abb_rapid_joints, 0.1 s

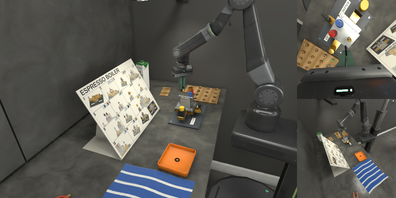R joints -3 30 95 0 54 -137, 501 -43 160, 0 0 -100, 64 77 0, 4. Torso joints 480. Base. Camera 86 998 664, 47 -75 -46, -86 -51 -4
MoveAbsJ [-3.0,30.1,95.4,-0.2,54.3,-137.1], vmax, fine, tool0;
g_MoveTo 4.2;
Set_torso [479.9];
Set_base [0.0,0.0,0.0];

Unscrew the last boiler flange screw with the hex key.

MoveAbsJ [-3.1,30.3,95.2,-0.3,54.5,-107.0], vmax, fine, tool0;
g_MoveTo 0.0;
Set_base [-0.2,-0.1,0.0];
